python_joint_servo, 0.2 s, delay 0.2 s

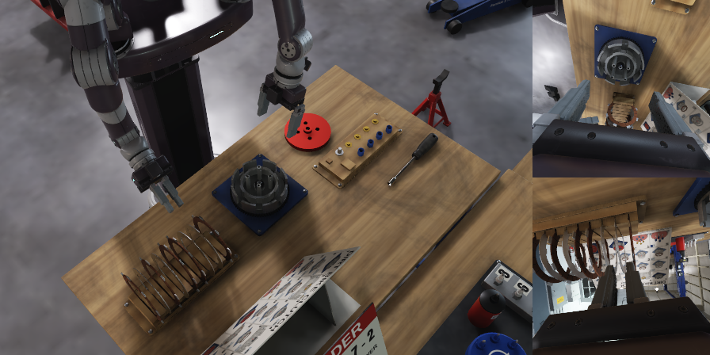R joints 24 36 88 71 -27 -77 -10, 419 -242 991, 90 8 -44, -11 99 -4, 18. L joints -9 21 36 98 37 25 -104, 425 74 1110, 5 -27 -96, 98 19 0, 94. Torso joints 924. Base. Camera 1175 -439 2173, -48 30 -82, 56 83 -2
right.servo_j([0.423, 0.620, 1.529, 1.242, -0.471, -1.339, -0.172])
right.gripper.move(0.018)
left.servo_j([-0.155, 0.361, 0.623, 1.707, 0.650, 0.437, -1.817])
left.gripper.move(0.094)
torso.move(0.924)
base.move(0.000, 0.000, 0.000)

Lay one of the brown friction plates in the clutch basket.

right.servo_j([0.429, 0.811, 1.423, 1.194, -0.559, -1.426, -0.158])
left.servo_j([-0.155, 0.372, 0.612, 1.713, 0.651, 0.436, -1.819])
torso.move(0.925)
